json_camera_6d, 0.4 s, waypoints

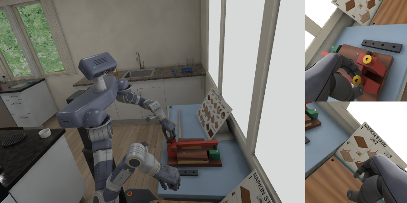R 77 360 723, 13 89 43, 99 -13 -2, 18, tips 15 24 125, 16 69 125, 7 44 74, -10 40 66, -22 39 59. L 112 251 1173, 12 89 44, -74 -21 64, 20, tips 15 -31 124, 24 -65 125, 6 -67 125, -10 -40 63, -21 -39 57. Base. Camera 887, -13 -89 -43
{"right": {"position": [0.077, 0.360, 0.723], "rotation": [-0.038, -0.429, 0.902, 0.991, -0.133, -0.022], "gripper": 0.018, "thumb": [0.015, 0.024, 0.125], "index": [0.016, 0.069, 0.125], "middle": [0.007, 0.044, 0.074], "ring": [-0.010, 0.040, 0.066], "little": [-0.022, 0.039, 0.059]}, "left": {"position": [0.112, 0.251, 1.173], "rotation": [-0.665, 0.399, -0.632, -0.737, -0.214, 0.641], "gripper": 0.020, "thumb": [0.015, -0.031, 0.124], "index": [0.024, -0.065, 0.125], "middle": [0.006, -0.067, 0.125], "ring": [-0.010, -0.040, 0.063], "little": [-0.021, -0.039, 0.057]}, "base": [0.000, 0.000, 0.000]}

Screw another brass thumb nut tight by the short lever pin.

{"right": {"position": [0.077, 0.361, 0.723], "rotation": [-0.038, -0.429, 0.902, 0.991, -0.134, -0.022], "gripper": 0.018, "thumb": [0.015, 0.023, 0.125], "index": [0.016, 0.069, 0.125], "middle": [0.007, 0.044, 0.074], "ring": [-0.010, 0.040, 0.066], "little": [-0.021, 0.039, 0.059]}, "left": {"position": [0.113, 0.250, 1.174], "rotation": [-0.710, 0.393, -0.584, -0.692, -0.239, 0.681], "gripper": 0.003, "thumb": [0.016, -0.037, 0.122], "index": [0.023, -0.060, 0.124], "middle": [0.006, -0.062, 0.124], "ring": [-0.010, -0.042, 0.058], "little": [-0.021, -0.040, 0.053]}, "base": [0.000, 0.000, 0.000]}
